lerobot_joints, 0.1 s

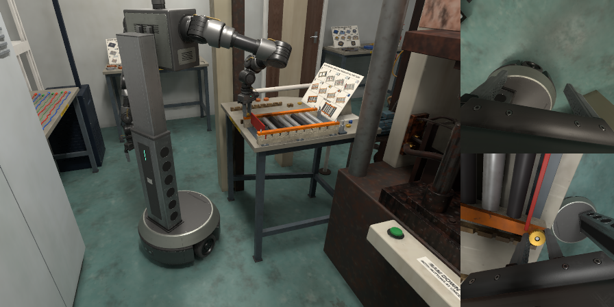R joints 61 59 -98 127 -72 -32 68, 309 -353 946, 0 -1 -100, -100 8 0, 29. L joints 1 29 -122 44 15 -18 -146, -20 385 562, 0 0 -100, 98 18 0, 110. Torso joints 926. Base. Camera -963 -1285 1549, 67 56 -48, 63 -77 -2
{"right_j1.pos": 60.9, "right_j2.pos": 59.4, "right_j3.pos": -98.0, "right_j4.pos": 127.4, "right_j5.pos": -71.7, "right_j6.pos": -31.7, "right_j7.pos": 68.3, "right_grip.pos": 26, "left_j1.pos": 1.2, "left_j2.pos": 28.9, "left_j3.pos": -122.3, "left_j4.pos": 44.3, "left_j5.pos": 14.6, "left_j6.pos": -17.9, "left_j7.pos": -145.8, "left_grip.pos": 100, "t1.pos": 925.9, "forward.pos": 0.0, "left.pos": 0.0, "turn_left.pos": 0.0}

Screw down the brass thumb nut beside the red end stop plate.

{"right_j1.pos": 59.9, "right_j2.pos": 59.7, "right_j3.pos": -96.5, "right_j4.pos": 127.4, "right_j5.pos": -71.8, "right_j6.pos": -32.0, "right_j7.pos": 95.3, "right_grip.pos": 35, "left_j1.pos": 1.2, "left_j2.pos": 28.9, "left_j3.pos": -122.3, "left_j4.pos": 44.4, "left_j5.pos": 14.6, "left_j6.pos": -17.9, "left_j7.pos": -145.8, "left_grip.pos": 100, "t1.pos": 925.7, "forward.pos": 0.0, "left.pos": 0.0, "turn_left.pos": 0.0}
